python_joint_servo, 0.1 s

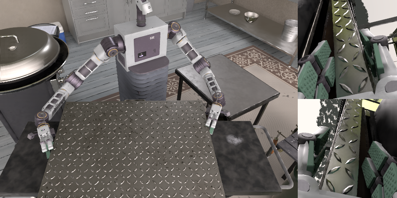R joints -16 49 43 76 -60 38 20, 537 -814 939, 100 -4 -8, -8 4 -100, 65. L joints 52 20 -46 65 -66 28 24, 822 0 952, 58 -81 -8, 7 -4 100, 50. Torso joints 261. Camera 1362 -701 1928, -64 36 -68, 49 87 0
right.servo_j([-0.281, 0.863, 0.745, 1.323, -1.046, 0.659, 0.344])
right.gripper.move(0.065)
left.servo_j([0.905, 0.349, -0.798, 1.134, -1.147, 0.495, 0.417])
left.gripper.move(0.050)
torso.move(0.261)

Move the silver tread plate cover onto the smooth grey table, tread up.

right.servo_j([-0.277, 0.861, 0.743, 1.322, -1.043, 0.660, 0.343])
left.servo_j([0.902, 0.341, -0.792, 1.135, -1.141, 0.500, 0.401])
left.gripper.move(0.040)
